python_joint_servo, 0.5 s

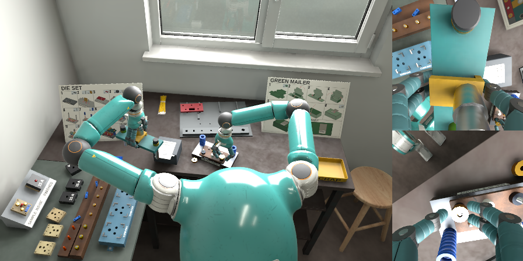R joints 118 47 -95 104 95 -71 33, 465 -47 812, -1 0 -100, 67 74 0, 30, tips 0 -24 145, 12 23 147, -12 23 147. L joints 105 93 -62 110 -74 98 11, 455 334 989, 0 0 -100, 84 -54 0, 65, tips 0 41 145, 12 -41 146, -12 -41 146. Torso joints 396. Base. Camera -542 209 1979, 71 -9 -69, -12 -99 1
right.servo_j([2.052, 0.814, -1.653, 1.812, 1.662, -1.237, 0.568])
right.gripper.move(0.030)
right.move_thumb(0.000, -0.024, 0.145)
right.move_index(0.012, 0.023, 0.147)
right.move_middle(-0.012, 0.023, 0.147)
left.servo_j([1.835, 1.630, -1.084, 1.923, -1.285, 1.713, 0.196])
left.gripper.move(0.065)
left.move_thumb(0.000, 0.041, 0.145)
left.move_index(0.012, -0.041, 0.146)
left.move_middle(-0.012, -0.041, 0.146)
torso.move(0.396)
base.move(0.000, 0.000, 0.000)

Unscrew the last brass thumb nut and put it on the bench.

right.servo_j([2.092, 0.801, -1.706, 1.801, 1.694, -1.199, 1.676])
right.gripper.move(0.029)
right.move_middle(-0.012, 0.022, 0.146)
left.servo_j([1.842, 1.629, -1.080, 1.921, -1.280, 1.722, 0.198])
left.gripper.move(0.050)
left.move_thumb(0.000, -0.006, 0.126)
left.move_index(0.012, -0.001, 0.135)
left.move_middle(-0.012, 0.000, 0.134)
